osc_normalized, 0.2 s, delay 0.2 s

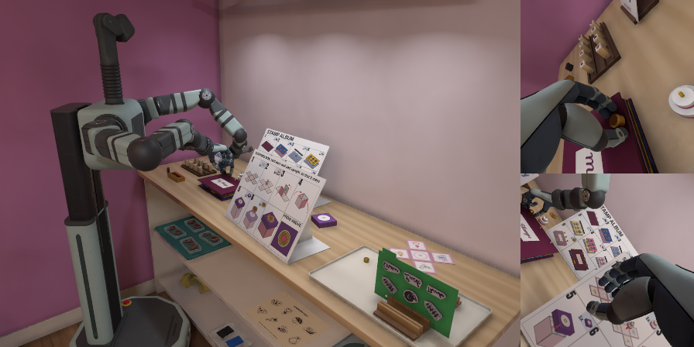R 439 -43 238, 22 26 -94, 61 72 34, 25, tips 13 21 104, 18 58 105, 3 58 105, -10 58 102. L 435 386 50, 1 0 -100, 79 -62 1, 26, tips 13 -21 104, 19 -59 105, 4 -59 105, -8 -34 56. Base. Camera 547 -1397 690, 3 94 -34, 100 -3 0

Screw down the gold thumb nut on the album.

[0.000, 0.000, 0.000, 0.000, 0.000, 0.000, 0.37, 0.000, 0.000, 0.000, 0.000, 0.000, 0.000, 0.000, 0.000, 0.000, 0.000, 0.000, 0.000, 0.000, 0.000, 0.000, 0.000, 0.000, 0.000, 1.00, 0.006, -0.062, -0.018, 0.000, 0.012, -0.006, -0.002, 0.025, -0.001, 0.000, 0.000, 0.000, 0.000, 0.000, 0.000]
